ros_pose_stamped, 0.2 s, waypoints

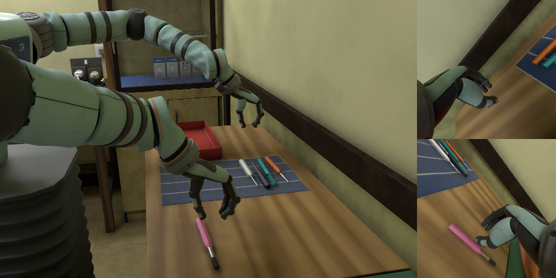R 474 -246 852, 0 0 -100, 100 7 0, 24, tips 12 21 105, 18 58 105, 3 58 105. L 655 194 874, 0 0 -100, -100 0 0, 20, tips 13 -23 105, 18 -56 105, 3 -55 105. Base. Camera 389 -828 1191, 13 94 -32, 99 -15 -3
right_pose: {position: {x: 0.4739, y: -0.2461, z: 0.8523}, orientation: {x: -0.682, y: -0.731, z: 0.000, w: 0.001}}
right_gripper: {position: 0.0238}
right_thumb: {thumb_x: 0.0123, thumb_y: 0.0211, thumb_z: 0.1045}
right_index: {index_x: 0.0177, index_y: 0.0577, index_z: 0.1055}
right_middle: {middle_x: 0.0034, middle_y: 0.0575, middle_z: 0.1050}
left_pose: {position: {x: 0.6554, y: 0.1945, z: 0.8736}, orientation: {x: -0.706, y: 0.708, z: 0.001, w: 0.000}}
left_gripper: {position: 0.0203}
left_thumb: {thumb_x: 0.0126, thumb_y: -0.0225, thumb_z: 0.1050}
left_index: {index_x: 0.0180, index_y: -0.0556, index_z: 0.1054}
left_middle: {middle_x: 0.0030, middle_y: -0.0552, middle_z: 0.1051}
base: {forward: 0.0000, left: 0.0000, turn_left: 0.000}

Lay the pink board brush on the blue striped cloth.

right_pose: {position: {x: 0.4641, y: -0.2446, z: 0.8323}, orientation: {x: -0.682, y: -0.731, z: 0.000, w: 0.002}}
right_gripper: {position: 0.0278}
right_thumb: {thumb_x: 0.0123, thumb_y: 0.0187, thumb_z: 0.1045}
right_index: {index_x: 0.0177, index_y: 0.0598, index_z: 0.1054}
right_middle: {middle_x: 0.0034, middle_y: 0.0596, middle_z: 0.1050}
left_pose: {position: {x: 0.6551, y: 0.1944, z: 0.8739}, orientation: {x: -0.706, y: 0.708, z: 0.000, w: 0.000}}
left_gripper: {position: 0.0205}
left_thumb: {thumb_x: 0.0128, thumb_y: -0.0226, thumb_z: 0.1050}
left_index: {index_x: 0.0179, index_y: -0.0556, index_z: 0.1054}
left_middle: {middle_x: 0.0031, middle_y: -0.0553, middle_z: 0.1051}
base: {forward: -0.0004, left: 0.0000, turn_left: 0.000}
